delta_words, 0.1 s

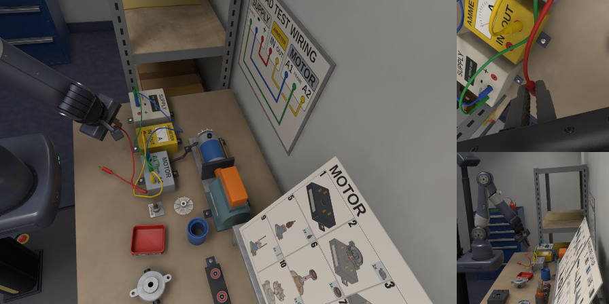R -258 652 541, 11 89 45, -36 46 -81, 11. Base. Camera 765, 9 80 59, 99 -12 0

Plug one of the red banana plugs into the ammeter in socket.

R right 7 away 12 tipnear 4 ccw 3 tipright 11 close 11 B500500500
